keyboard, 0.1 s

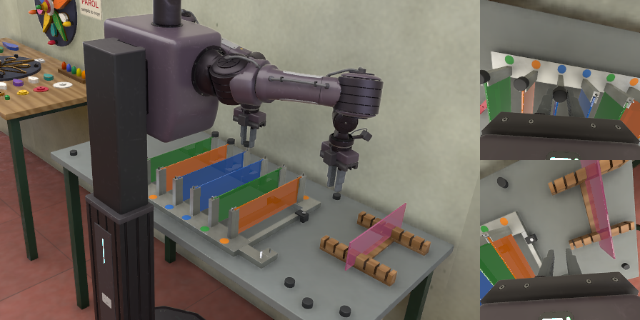R 315 710 1331, 0 100 0, 52 0 -85, 22. L 69 748 1688, 0 100 0, 78 0 -63, 26. Base. Camera 891, 2 44 90, 100 -6 0

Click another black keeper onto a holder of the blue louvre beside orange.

L> s1 x26
